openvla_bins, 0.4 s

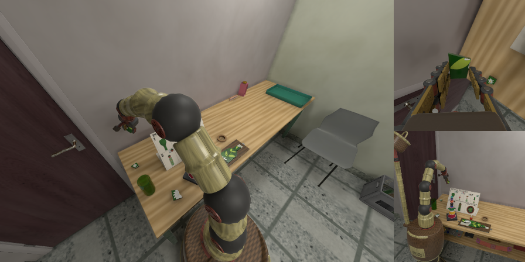R -426 -12 838, -38 34 86, 81 58 13, 38. Base. Camera 891, 0 -71 -70

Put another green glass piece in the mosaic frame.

199 97 129 149 126 93 65 128 128 128
